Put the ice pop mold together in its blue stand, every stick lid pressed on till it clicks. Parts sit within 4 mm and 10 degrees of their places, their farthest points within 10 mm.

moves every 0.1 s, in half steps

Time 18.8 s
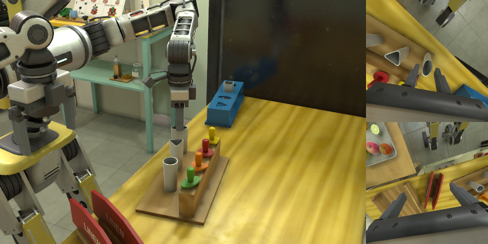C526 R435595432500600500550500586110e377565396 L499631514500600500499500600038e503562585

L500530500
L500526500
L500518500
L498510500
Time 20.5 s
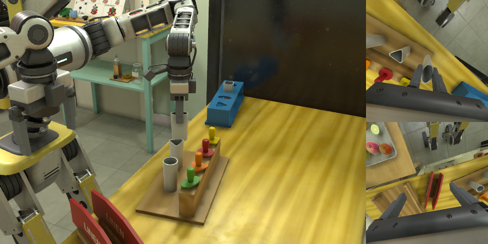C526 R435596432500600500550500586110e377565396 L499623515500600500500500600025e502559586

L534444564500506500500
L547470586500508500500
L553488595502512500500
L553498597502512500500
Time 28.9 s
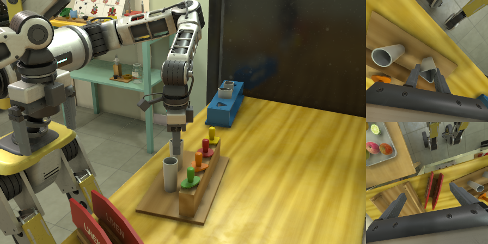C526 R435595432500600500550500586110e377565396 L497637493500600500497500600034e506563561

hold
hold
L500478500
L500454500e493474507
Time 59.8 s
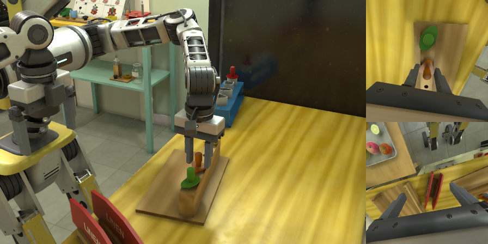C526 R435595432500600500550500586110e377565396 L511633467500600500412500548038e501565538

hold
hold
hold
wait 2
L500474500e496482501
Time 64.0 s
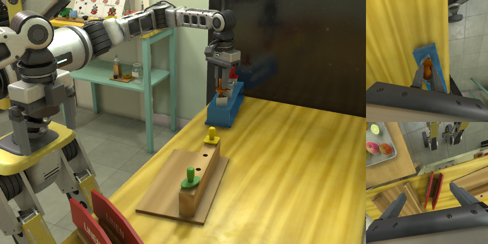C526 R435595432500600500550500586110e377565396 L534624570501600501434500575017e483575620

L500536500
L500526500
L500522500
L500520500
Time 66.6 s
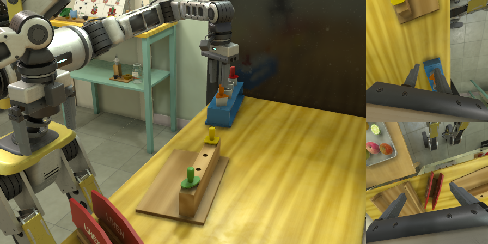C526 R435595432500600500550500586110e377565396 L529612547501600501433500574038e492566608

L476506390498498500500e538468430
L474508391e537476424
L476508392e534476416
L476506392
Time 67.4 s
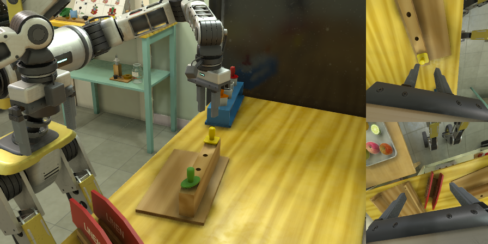C526 R435595432500600500550500586110e377565396 L517615500501600500432500573038e504556571

L476506392
L476506392498498502500
L476506390
L476508390
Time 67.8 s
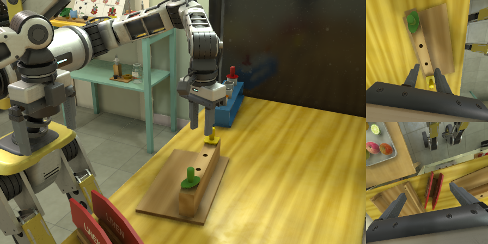C526 R435595432500600500550500586110e377565396 L512616477499600500431500572038e502557548

L476508394e470510395
L480508404500498498500
L481510416
L487514437
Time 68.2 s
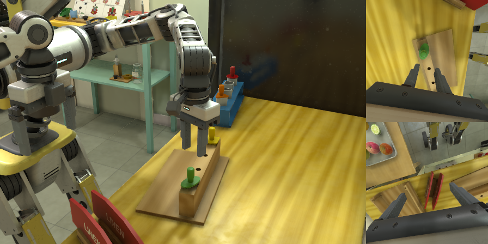C526 R435595432500600500550500586110e377565396 L507618456500600500430500571038e495561527

L492514459498500500500
L497512480
L501508494
L502504500
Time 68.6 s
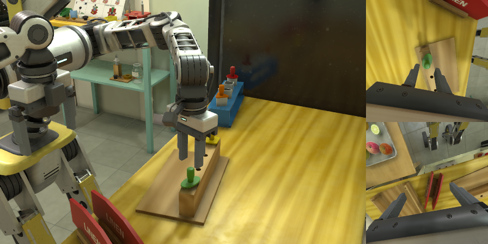C526 R435595432500600500550500586110e377565396 L505621450499600500430500571038e492563521

L500502500
hold
hold
hold
L500516502
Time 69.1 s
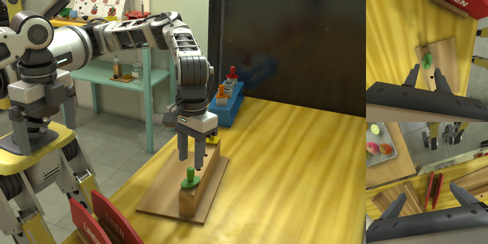C526 R435595432500600500550500586110e377565396 L505621450500600500430500571038e492564522

L500532502
L500544502
L498544500500502500500
L498536500
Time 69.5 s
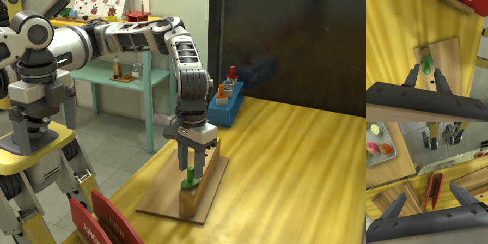C526 R435595432500600500550500586110e377565396 L505629451500600500430500572038e493568522

L500526500e500506498
hold
L500502500
L500500500
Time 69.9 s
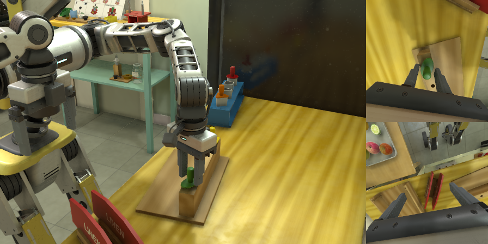C526 R435595432500600500550500586110e377565396 L505633451500600500431500572038e493568522

L500500500500500500470
hold
L500500500
hold
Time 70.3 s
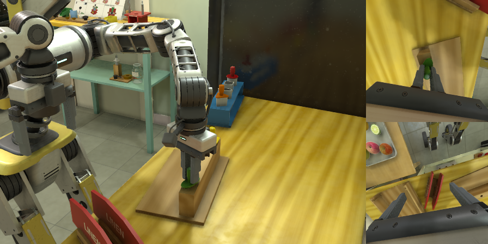C526 R435595432500600500550500586110e377565396 L505633451500600500431500572015e493568522

hold
hold
L500476500
L500446500
L500414500
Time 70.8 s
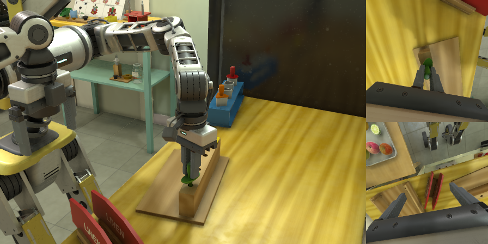C526 R435595432500600500550500586110e377565396 L505627451500600500431500572014e493566522

L501400506
L507412533500504500500
L516436564500508500500e522452567
L521460590500514502500
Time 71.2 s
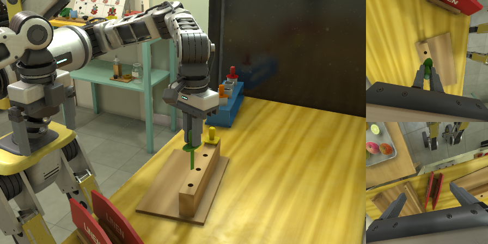C526 R435596432500600500550500586110e377565396 L507609457500600499433501574014e495556529

L523476600502518502500
L523486602502520500500
L523490604500522500500
L525492603500524500500e517496601
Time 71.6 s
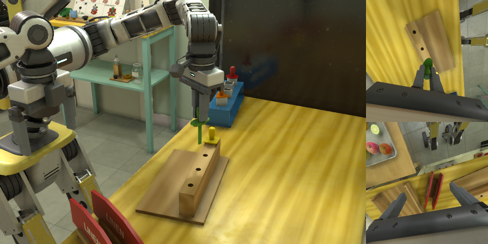C526 R435595432500600500550500586110e377565396 L512605479500600499444501583014e502554551

L525492603502526500500e508498598
L523492604502526502500e502502595
L523492604502526502500
L523492604500526500500
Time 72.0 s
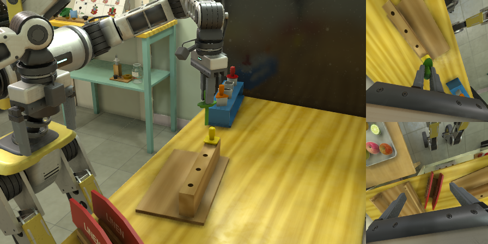C526 R435596432500600500550500586110e377565396 L518604501499600500461500592014e503554572

L523492602500528500500
L523492602502528500500
L523492604502528500500
L525492603502528500500e471514579
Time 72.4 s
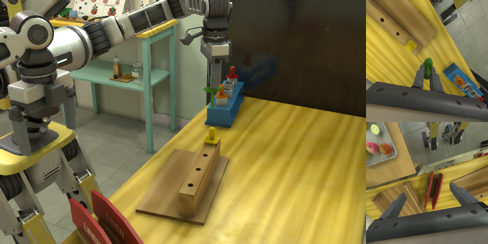C526 R435595432500600500550500586110e377565396 L523602523500600500481500598014e500559591

L525492603500528500500
L523492602500526500500
L523492602502526500500
L523490602502526500500
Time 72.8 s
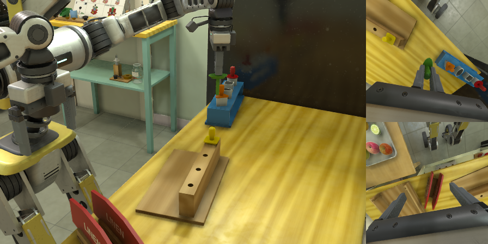C526 R435595432500600500550500586110e377565396 L529600545500600499501501600014e493563606

L525492603502526500500
L525494603500524500500
L525496603500522500500
L523502602502522500500
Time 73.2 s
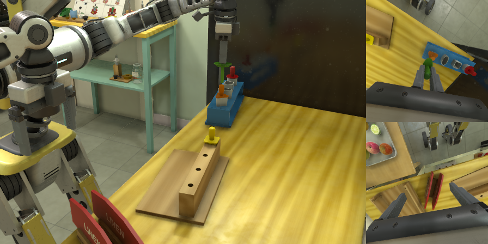C526 R435595432500600500550500586110e377565396 L534599567500600499518501598014e487569615

L523512598502520500500
L518530580502514500500
L512546557
L506548529
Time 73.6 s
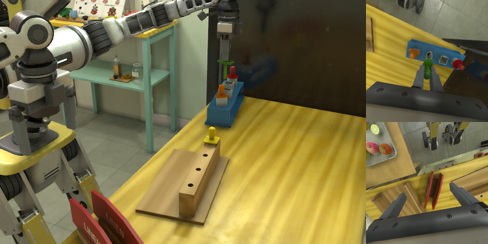C526 R435595432500600500550500586110e377565396 L538605584500600500528500596014e482574621

L503540508
L500524500
L500512498
hold
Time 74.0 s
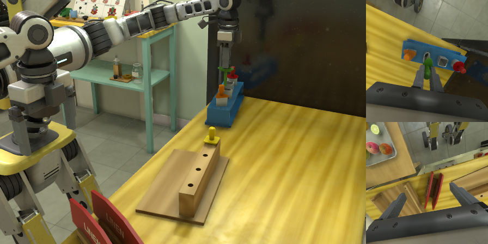C526 R435595432500600500550500586110e377565396 L539611585500600500528500596014e480576622

hold
hold
L502514500500500498500
L502530500
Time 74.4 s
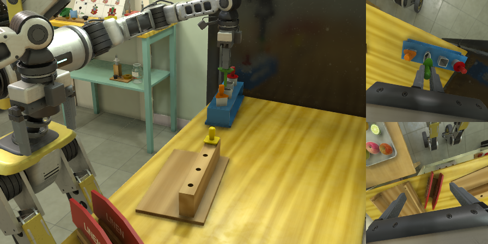C526 R435595432500600500550500586110e377565396 L539612585500600500528500596014e480576623

L500550500498500498500
L500558498
L500558500
L500548500
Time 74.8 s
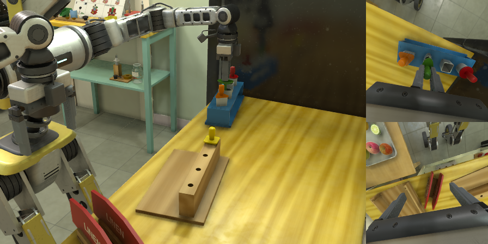C526 R435595432500600500550500586110e377565396 L539623585501600499528500596016e478579624

L500538500
L500526500
L500520500
L500520500
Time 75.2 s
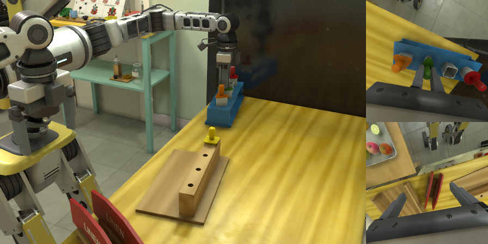C526 R435595432500600500550500586110e377565396 L539629585501600499528500596017e478579624

L500528500
L500534500
L500540500500500502500
L500544502
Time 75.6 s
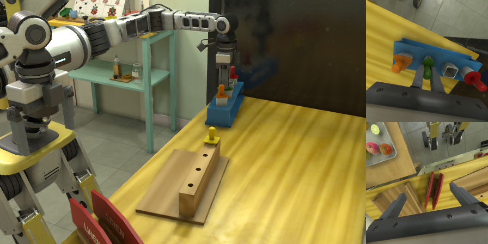C526 R434595432500600500550500586110e377565396 L539629585503600500528500596017e478579624

hold
hold
hold
L500522500500500502500
L500504500500500500521
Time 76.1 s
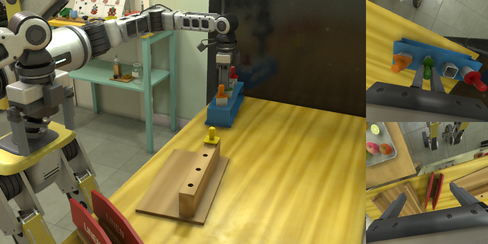C526 R434596432500600500550500586110e377565396 L539629585503600500528499596017e478579624

L500500500
hold
L500496498
L500494500
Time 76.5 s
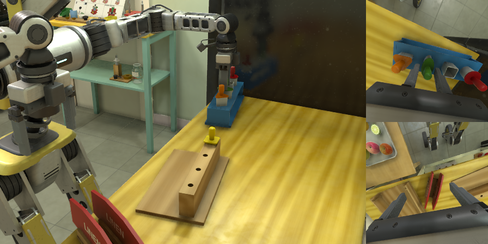C526 R435595432500600500550500586110e377565396 L539629585503600500528499596038e478580625

L502478500
L500456498
L499434490
L494424477
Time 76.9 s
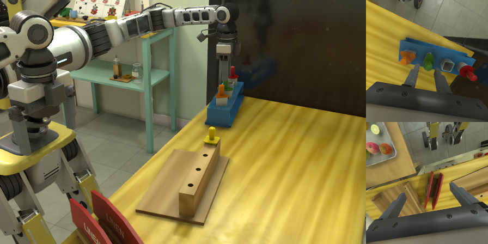C526 R435595432500600500550500586110e377565396 L539618584503600499528500596038e478578624

L490444443500502500500
L483472410
L478494394500504502500
L478504390e539474460
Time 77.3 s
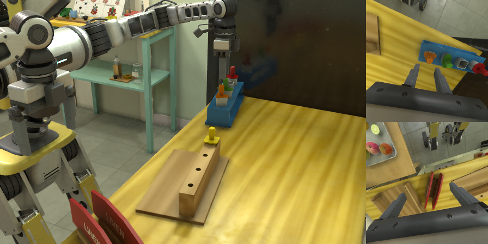C526 R435595432500600500550500586110e377565396 L535613565502600500530500595038e485575618

L478508390498504500500e540476456
L478508392498504500500e543478447
L478512392
L478510392500504502500
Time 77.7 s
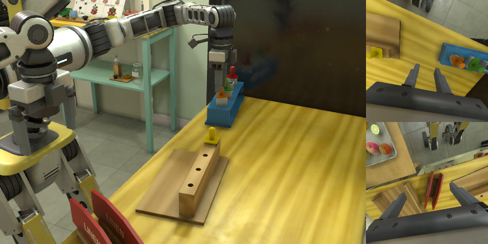C526 R435595432500600500550500586110e377565396 L530615542502600499532500595038e494570607

L478508390
L478510390498504500500
L478510392
L478510394500504500500e530486415
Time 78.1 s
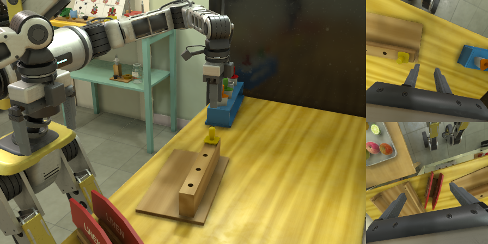C526 R435595432500600500550500586110e377565396 L524617518501600499535500594038e502567590

L481510402e522486420
L484512417
L487516441
L492516461498502500500
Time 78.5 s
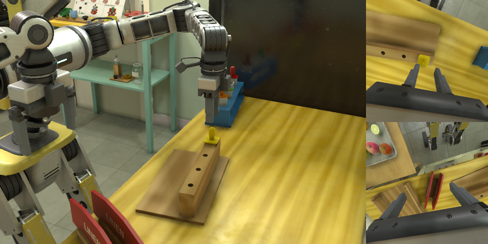C526 R435595432500600500550500586110e377565396 L521619503501600500536500593038e506566574

L497514478
L499508492
L500504500
hold
hold
